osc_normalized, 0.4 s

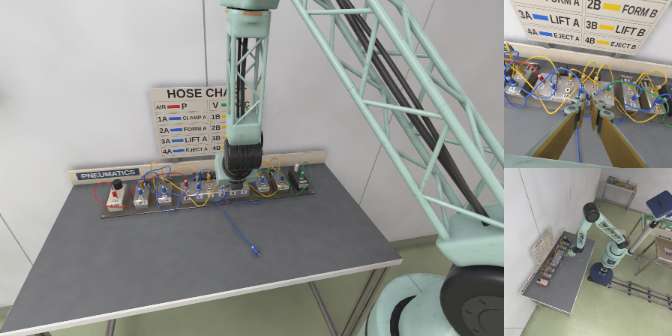R 291 -679 110, -2 -64 -77, -100 2 0, 12. Base. Camera 433 107 721, -23 -80 -56, -97 25 5

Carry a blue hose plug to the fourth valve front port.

[-0.107, -0.195, -0.018, 0.000, 0.000, 0.000, 0.99, 0.000, 0.000, 0.000]
